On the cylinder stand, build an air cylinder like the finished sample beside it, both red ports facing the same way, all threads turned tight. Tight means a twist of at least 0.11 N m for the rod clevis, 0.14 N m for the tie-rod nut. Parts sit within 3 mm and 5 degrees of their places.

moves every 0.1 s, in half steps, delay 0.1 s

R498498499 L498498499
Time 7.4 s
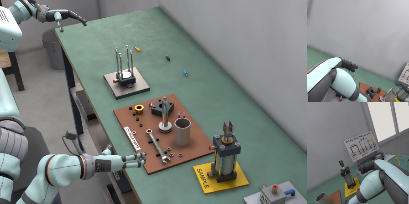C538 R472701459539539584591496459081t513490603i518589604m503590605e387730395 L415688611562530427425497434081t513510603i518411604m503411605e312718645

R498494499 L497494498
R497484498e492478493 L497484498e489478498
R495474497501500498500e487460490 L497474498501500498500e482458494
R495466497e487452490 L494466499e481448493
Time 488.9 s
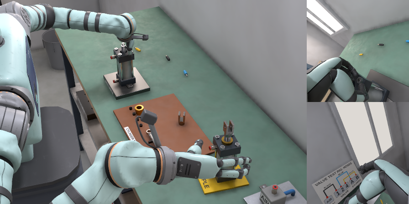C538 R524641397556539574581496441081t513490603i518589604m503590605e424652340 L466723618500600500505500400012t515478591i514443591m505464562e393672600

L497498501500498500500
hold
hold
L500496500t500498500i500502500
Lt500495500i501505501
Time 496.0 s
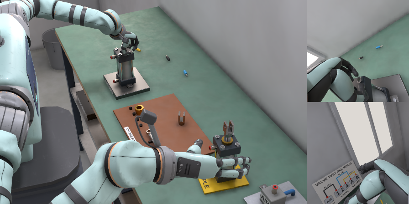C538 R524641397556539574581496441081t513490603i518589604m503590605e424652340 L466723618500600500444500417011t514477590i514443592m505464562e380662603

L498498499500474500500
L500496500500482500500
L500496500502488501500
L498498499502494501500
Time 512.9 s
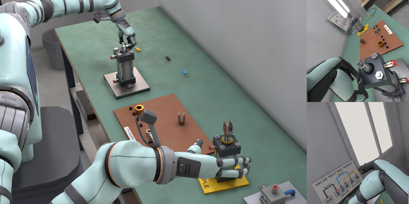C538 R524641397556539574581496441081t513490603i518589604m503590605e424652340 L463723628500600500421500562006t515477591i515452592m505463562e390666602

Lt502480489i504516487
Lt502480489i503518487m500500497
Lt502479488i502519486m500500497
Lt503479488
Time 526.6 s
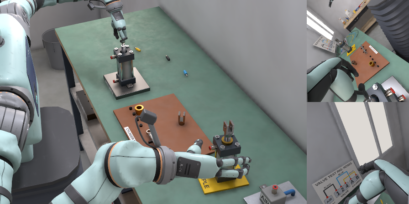C538 R524641397556539574581496441081t513490603i518589604m503590605e424652340 L457706613500600500449500586012t514478591i514444592m505463562e383657605

Lt500501501i500498502
Lt500506508i498491509
Lt500518513i498479513
Lt501527511i499472509
Lt499526505i500477502
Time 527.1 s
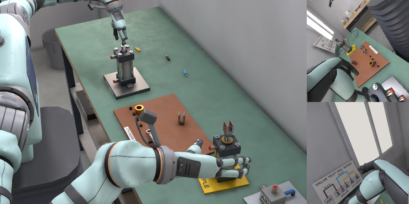C538 R524641397556539574581496441081t513490603i518589604m503590605e424652340 L457706613500600500449500586030t515488601i512429604m505463562e383657605

Lt498517500i501488499
hold
hold
Lt500499500
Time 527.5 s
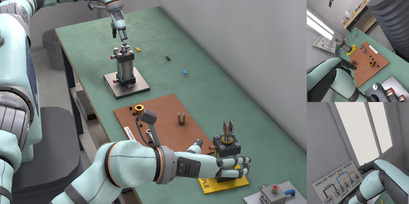C538 R524641397556539574581496441081t513490603i518589604m503590605e424652340 L457706613500600500449500586060t513510603i513411604m505463562e383657605

L500500496497494501500t500490501i500506501
L501506491495488501500t500484501i500511501
L504512486491480499500t500486501i500511501
L504516481488474500500t500495500i500511500
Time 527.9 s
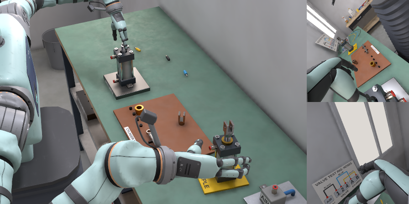C538 R524641397556539574581496441081t513490603i518589604m503590605e424652340 L458707612499600498445501584049t513502604i513417605m505463562e382657605

L505520480486470501500t500496500i500506500
L506522478486468501500i500501500
L506520478487468499500t500490500i500506501
L506520478487468499500t500499500i500502500
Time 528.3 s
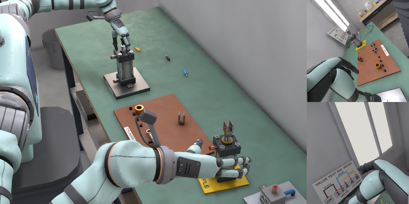C538 R524641397556539574581496441081t513490603i518589604m503590605e424652340 L459713607501599487426509567036t513493605i513426605m505463562e378660604

L504522477486468501500t500495500i500508500
L504522477486468501500t500504500i500499500
L506522478486468501500t500503500
L505522480486468501500
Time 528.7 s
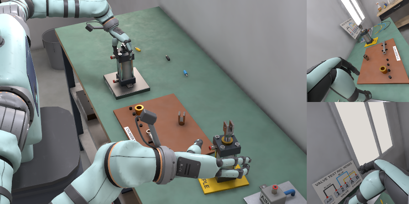C538 R524641397556539574581496441081t513490603i518589604m503590605e424652340 L461718602504597477412515545031t513491605i513431606m505463562e373664602

L505520480486468501500
L506520478486468501500
L504522477487468499500
L504522477487468499500
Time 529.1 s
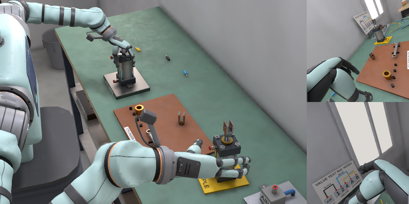C538 R524641397556539574581496441081t513490603i518589604m503590605e424652340 L462723597511594468403517519034t513493605i513429606m505463562e369667600

L504522477486466501500e488498497
L504522477486468501500
L506522478487468502500
L506524478487468502500
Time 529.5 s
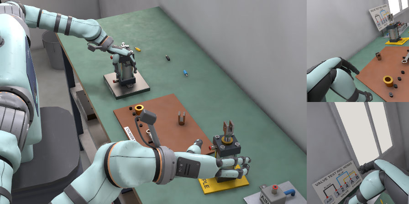C538 R524641397556539574581496441081t513490603i518589604m503590605e424652340 L464729591519590462402517493034t513493605i513429606m505463562e366667599

L506522478486468501500
L506520478486468501500e516478512
L505520473486470501500
L505520473486470501500
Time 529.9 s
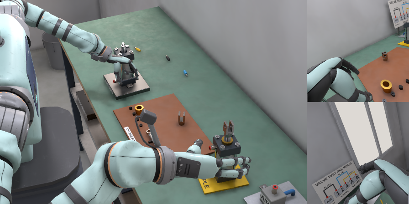C538 R524641397556539574581496441081t513490603i518589604m503590605e424652340 L465734587527587458406514470034t513493605i513429606m505463562e368663601

L504522481487466499500
L503522483488466500500
L503522479487466502500
L506522478486466501500
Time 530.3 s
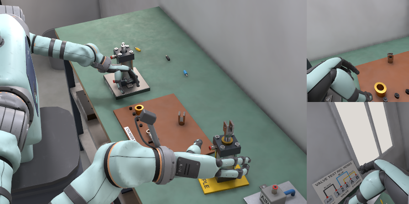C538 R524641397556539574581496441081t513490603i518589604m503590605e424652340 L467739581538582457418509444034t513493605i513429606m505463562e360685587

L506522478487468502500
L505520480487470502500
L504516486491478499500
L502510489496486500500
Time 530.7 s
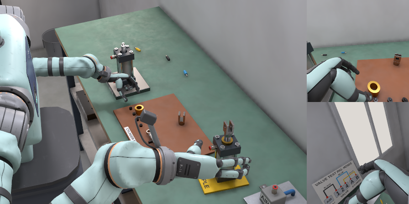C538 R524641397556539574581496441081t513490603i518589604m503590605e424652340 L468744576547578459433501426034t513493605i513429606m505463562e359701569

L500504496497492501500
hold
hold
hold
hold
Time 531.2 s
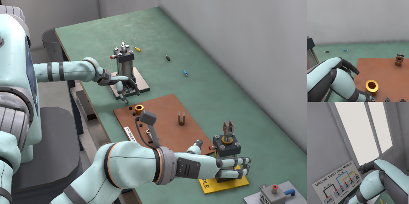C538 R524641397556539574581496441081t513490603i518589604m503590605e424652340 L468745575549577460437500422034t513493605i513429606m505463562e359705563

hold
L502498501
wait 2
L507512495
L516524489
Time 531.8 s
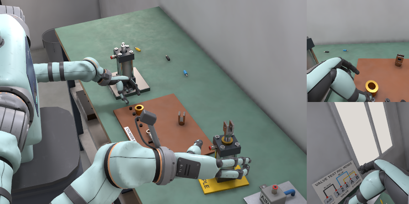C538 R524641397556539574581496441081t513490603i518589604m503590605e424652340 L469745575549577460437500423034t513493605i513429606m505463562e360705563

L520526486
L518526485
L514524487
L512518491
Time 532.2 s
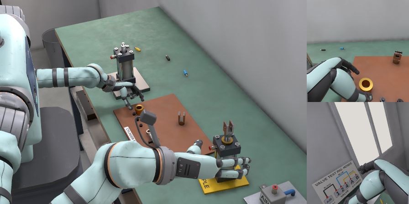C538 R524641397556539574581496441081t513490603i518589604m503590605e424652340 L472750573549577460437500423034t513493605i513429606m505463562e364708559

L507508495
hold
hold
hold
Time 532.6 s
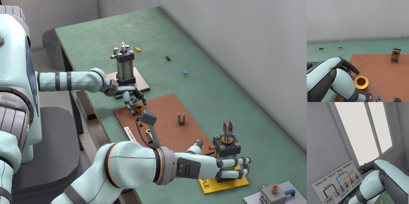C538 R524641397556539574581496441081t513490603i518589604m503590605e424652340 L474754571549577460437500423034t513493605i513429606m505463562e366709558

hold
L499500502
L498500503
hold
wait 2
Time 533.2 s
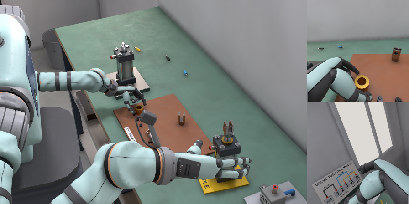C538 R524641397556539574581496441081t513490603i518589604m503590605e424652340 L474754571549577460437500423034t513493605i513429606m505463562e366709558

Lt500495500i500503500
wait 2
Lt500496500i500504500
Lt500496500
Li500504500
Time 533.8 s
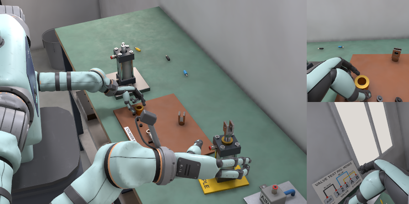C538 R524641397556539574581496441081t513490603i518589604m503590605e424652340 L474754571549577460437500423027t513487605i513433606m505463562e366709558

Lt500496500i500505500
Lt500496500i500506500
Lt500496500i500507500
Lt500496500i500507500
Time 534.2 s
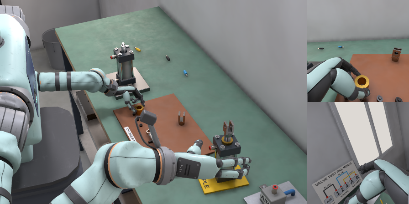C538 R524641397556539574581496441081t513490603i518589604m503590605e424652340 L474754571549577460437500423020t513483605i513438606m505463562e366709558

Lt500497499i500505499
Lt500490498i501510497m500500498
Lt501484496i502515495m500500497
Lt501483496i502516495
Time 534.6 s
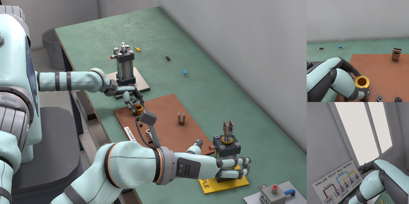C538 R524641397556539574581496441081t513490603i518589604m503590605e424652340 L474754571549577460437500423018t513483605i513441605m506463561e366709558

Lt501482496m500500497
Li502516496
Lm500500497
hold
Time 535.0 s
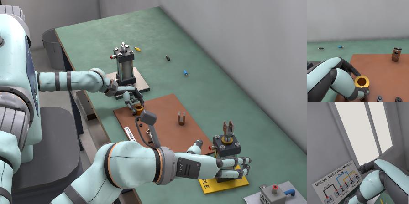C538 R524641397556539574581496441081t513490603i518589604m503590605e424652340 L474754571549577460437500423017t513482604i513441605m506463558e366709558

hold
L499482502i502517495m500500498
L499462502
L498444503
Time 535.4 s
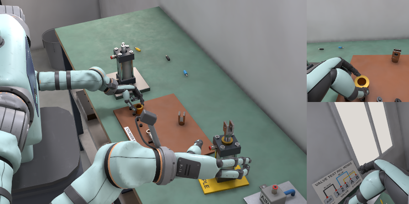C538 R524641397556539574581496441081t513490603i518589604m503590605e424652340 L474752571549577460437500423017t512482604i513441606m506463555e365709558

L497430510500502500500t503483496m500499498
L491426532500504500500
L484426555498506499500
L481430568498506499500
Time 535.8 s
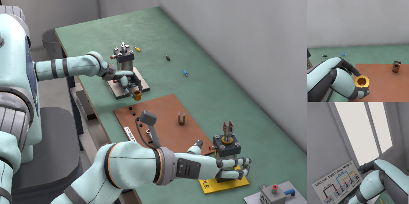C538 R524641397556539574581496441081t513490603i518589604m503590605e424652340 L472737576548577459435500424018t513482605i513441605m506462553e363706564

L480434574500504500500e480434578
L476438576500504500500
L476438576500504500500
L477436575500504500500
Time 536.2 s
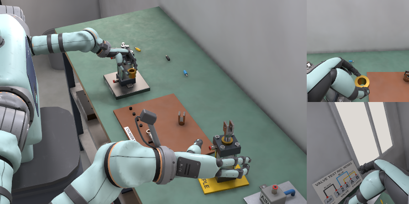C538 R524641397556539574581496441081t513490603i518589604m503590605e424652340 L467723592547577457433500426018t513482605i513441605m506462553e359691581

L477438575500504500500
L477438575501504498500
L477438575501504498500e493440528
L479446571500504500500e498456520
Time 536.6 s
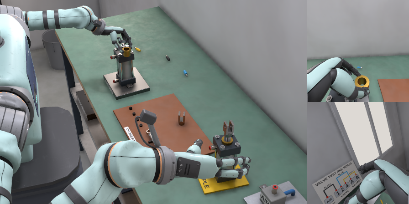C538 R524641397556539574581496441081t513490603i518589604m503590605e424652340 L462709609546577456430500428018t513482605i513441605m506462553e355674592

L481456563500504500500e504470514
L486482543500504500500
L494508522
L498510508
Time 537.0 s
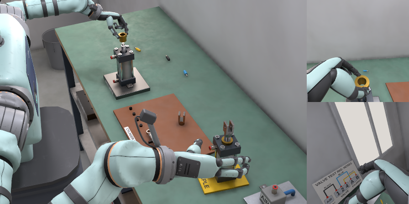C538 R524641397556539574581496441081t513490603i518589604m503590605e424652340 L459702620544577454428500431018t513482605i513441605m506462553e355667595

L499502502500500500500
hold
hold
hold
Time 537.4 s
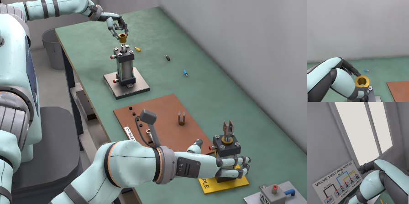C538 R524641397556539574581496441081t513490603i518589604m503590605e424652340 L459704622544577454428500431018t513482605i513441605m506462553e356668595

hold
L501496498
hold
L499496497
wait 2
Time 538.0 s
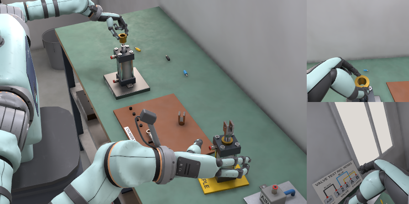C538 R524641397556539574581496441081t513490603i518589604m503590605e424652340 L459704621544577454428500431018t513482605i513441605m506462553e356668595

hold
L500500500
L500504500502500501500
L500508500501500503500
L500508500501500503500
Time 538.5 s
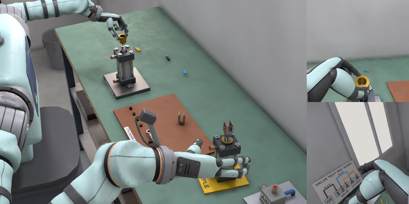C538 R524641397556539574581496441081t513490603i518589604m503590605e424652340 L459705621544577454428500431018t513482605i513441605m506462553e356668595

L500508500
L501508498
L501508498
L500508500
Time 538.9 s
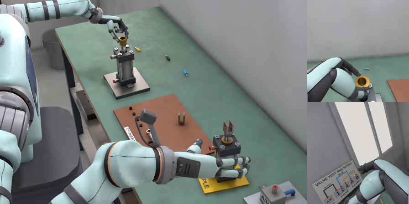C538 R524641397556539574581496441081t513490603i518589604m503590605e424652340 L459707621543578455428499431018t513482605i513441605m506462553e356669595

L500508500
L498508499
L498508499
L500508500
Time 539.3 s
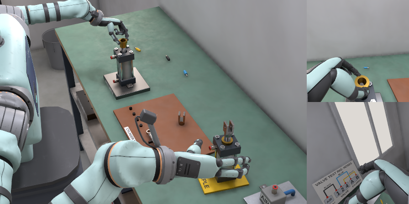C538 R524641397556539574581496441081t513490603i518589604m503590605e424652340 L459710621543578455428500431018t513482605i513441605m506462553e357671594

L500508500
L498508499
L499508497
L501508498
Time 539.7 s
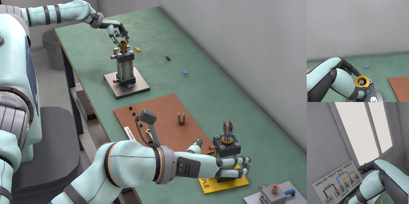C538 R524641397556539574581496441081t513490603i518589604m503590605e424652340 L459712621543578455428500431018t513482605i513441605m506462553e357673593

L500508500
L498508499
L498508499
L500508500
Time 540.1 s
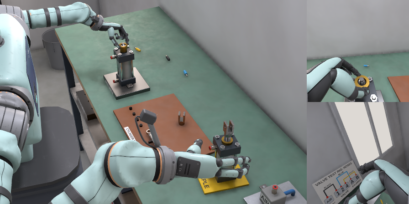C538 R524641397556539574581496441081t513490603i518589604m503590605e424652340 L459715621543578455428499431018t513482605i513441605m506462553e357674593

L501508498
L501508498
L500508500
L498508499
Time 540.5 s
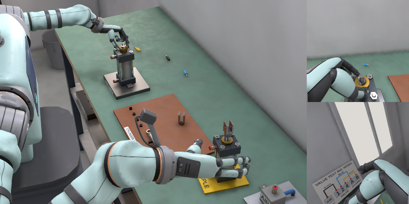C538 R524641397556539574581496441081t513490603i518589604m503590605e424652340 L459717621543578455428499431018t513482605i513441605m506462553e358676592

L498508499
L500508500
L501504498
L500496500
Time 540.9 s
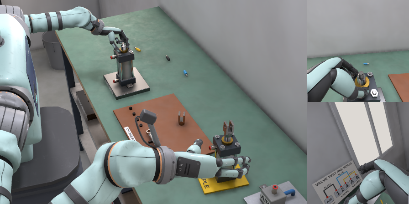C538 R524641397556539574581496441081t513490603i518589604m503590605e424652340 L459720621543578455428500431018t514482605i513441605m506462553e359677592

L500496500
hold
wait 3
Lt502484496i501515496
L499498497t501492499i500507499
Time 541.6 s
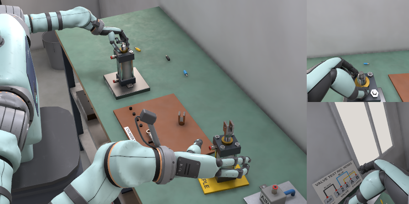C538 R524641397556539574581496441081t513490603i518589604m503590605e424652340 L459720622543578455428499431018t514482605i513441605m506462553e359677592

Lt500501500i501500500
Li501499500
Lt500502500i500499500
Lt500502500i500499500
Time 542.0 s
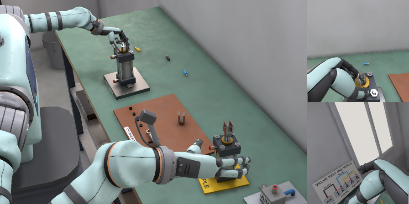C538 R524641397556539574581496441081t513490603i518589604m503590605e424652340 L459720621543578455428500431020t513483605i514439606m506462553e358677592

Lt500504500i500497500
Lt500507500i500494500m500501504
Li500493500m500502506
Lt499508500i499494499m500502506
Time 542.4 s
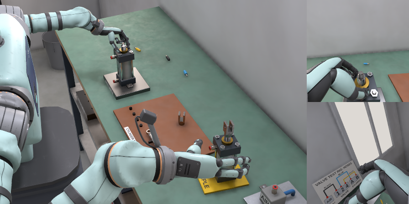C538 R524641397556539574581496441081t513490603i518589604m503590605e424652340 L459720621543578455428500431022t513484604i513436606m506462554e358677592

Lt499508500m500500505
L497488501t499508500i499499500m500499504
L491474507t499508500i500502500
L486458513t500501500
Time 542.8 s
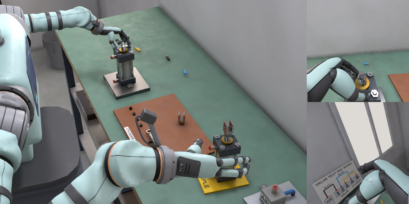C538 R524641397556539574581496441081t513490603i518589604m503590605e424652340 L459719622543578455428499431030t512489604i513431605m506464561e358676592

L480446518t500497500
L482448519
L487458514
L493474508t500498500
